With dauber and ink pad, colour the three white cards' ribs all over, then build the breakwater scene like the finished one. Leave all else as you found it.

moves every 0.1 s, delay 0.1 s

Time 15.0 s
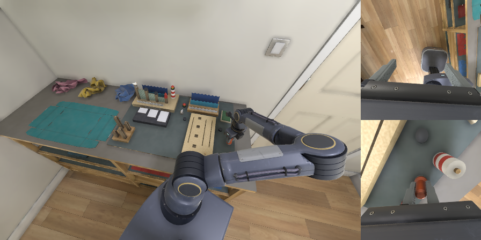C551 R575680354500600500589500546021e588582287 L354566240500600500554500584110e415540203 E443551

R501468505e493486496
R501459511e492484499
R502455518e492484506
R503457525e493486513
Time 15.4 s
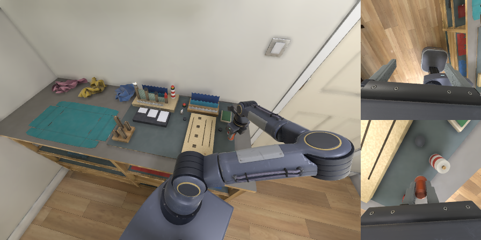C551 R576668356500600500589500545021e585576286 L354565240500600500554500584110e415540203 E443551

R504470533e496495524
R505484539e499504533
R505501544e502514540
R506512547e503521544
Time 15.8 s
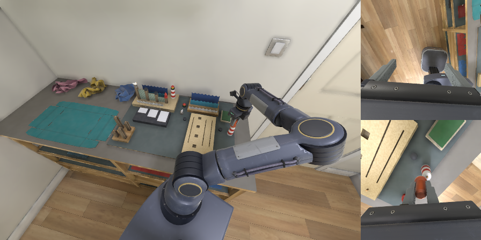C551 R577655369499600500589501546021e583574295 L354565240500600500554500584110e415540203 E443551

R506519547e502527545
R506522545
R505523543
R505522540
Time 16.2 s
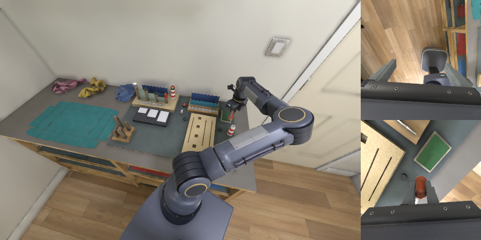C551 R579661389499600499589501546021e584584313 L354565240500600500554500584110e415540203 E443551

R504517531
R503511520
R502505510
hold
